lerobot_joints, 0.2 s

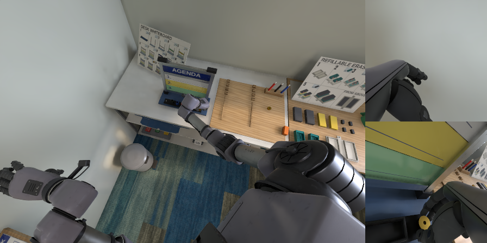R joints 15 9 65 -28 -87 102, 450 -455 38, -1 0 -100, -20 -98 0, 23, tips 13 27 124, 22 65 125, 5 64 125, -12 42 57, -27 39 52. L joints 9 4 132 149 66 -149, 560 274 397, 64 28 -71, -57 -45 -69, 96, tips 15 12 123, 26 -105 124, 5 -106 125, -16 -106 122, -40 -102 103. Torso joints 579. Base. Camera 202 -41 869, 29 -28 -92, -70 -71 0
{"right_j1.pos": 14.9, "right_j2.pos": 8.9, "right_j3.pos": 64.7, "right_j4.pos": -27.7, "right_j5.pos": -86.8, "right_j6.pos": 101.8, "right_grip.pos": 23, "right_thumb_x.pos": 13.2, "right_thumb_y.pos": 27.1, "right_thumb_z.pos": 124.3, "right_index_x.pos": 22.1, "right_index_y.pos": 64.8, "right_index_z.pos": 124.9, "right_middle_x.pos": 5.0, "right_middle_y.pos": 64.5, "right_middle_z.pos": 124.6, "right_ring_x.pos": -11.6, "right_ring_y.pos": 41.7, "right_ring_z.pos": 56.8, "right_little_x.pos": -27.5, "right_little_y.pos": 39.0, "right_little_z.pos": 51.8, "left_j1.pos": 8.8, "left_j2.pos": 4.5, "left_j3.pos": 131.8, "left_j4.pos": 148.9, "left_j5.pos": 66.3, "left_j6.pos": -149.1, "left_grip.pos": 100, "left_thumb_x.pos": 15.0, "left_thumb_y.pos": 12.0, "left_thumb_z.pos": 123.1, "left_index_x.pos": 25.9, "left_index_y.pos": -105.4, "left_index_z.pos": 124.4, "left_middle_x.pos": 5.0, "left_middle_y.pos": -106.2, "left_middle_z.pos": 125.3, "left_ring_x.pos": -16.1, "left_ring_y.pos": -106.3, "left_ring_z.pos": 121.7, "left_little_x.pos": -39.7, "left_little_y.pos": -102.0, "left_little_z.pos": 103.2, "t1.pos": 579.0, "forward.pos": 0.0, "left.pos": 0.0, "turn_left.pos": 0.0}

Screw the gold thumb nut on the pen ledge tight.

{"right_j1.pos": 5.7, "right_j2.pos": 11.2, "right_j3.pos": 76.1, "right_j4.pos": -25.4, "right_j5.pos": -72.5, "right_j6.pos": 79.3, "right_grip.pos": 16, "right_thumb_x.pos": 15.8, "right_thumb_y.pos": 38.1, "right_thumb_z.pos": 121.8, "right_index_x.pos": 21.5, "right_index_y.pos": 61.4, "right_index_z.pos": 124.3, "right_middle_x.pos": 5.0, "right_middle_y.pos": 61.5, "right_middle_z.pos": 124.1, "right_ring_x.pos": -11.6, "right_ring_y.pos": 40.0, "right_ring_z.pos": 64.6, "right_little_x.pos": -27.5, "right_little_y.pos": 37.4, "right_little_z.pos": 58.6, "left_j1.pos": 8.7, "left_j2.pos": 4.3, "left_j3.pos": 131.8, "left_j4.pos": 148.8, "left_j5.pos": 66.2, "left_j6.pos": -149.1, "left_grip.pos": 100, "left_thumb_x.pos": 15.0, "left_thumb_y.pos": 11.9, "left_thumb_z.pos": 123.1, "left_index_x.pos": 25.9, "left_index_y.pos": -105.4, "left_index_z.pos": 124.4, "left_middle_x.pos": 5.0, "left_middle_y.pos": -106.2, "left_middle_z.pos": 125.3, "left_ring_x.pos": -16.1, "left_ring_y.pos": -106.3, "left_ring_z.pos": 121.7, "left_little_x.pos": -39.7, "left_little_y.pos": -102.0, "left_little_z.pos": 103.2, "t1.pos": 579.1, "forward.pos": 0.0, "left.pos": 0.0, "turn_left.pos": 0.0}
